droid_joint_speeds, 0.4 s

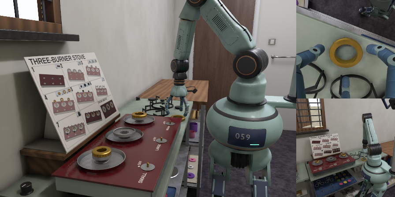R joints 114 36 134 26 15 -130, -173 -321 49, 0 -1 -100, 98 -18 0, 92, tips 0 -54 147, 47 27 147, -47 27 146. Torso joints 285. Base. Camera 1058 -166 408, -94 -25 -23, -26 97 0

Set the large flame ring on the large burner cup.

[-0.02, 0.17, -0.02, 0.32, -0.13, -0.31, 0.39, 0.000, 0.013, 0.000, -0.011, -0.005, 0.000, 0.011, -0.008, 0.000, 0.000, 0.000, 0.000, 0.000]
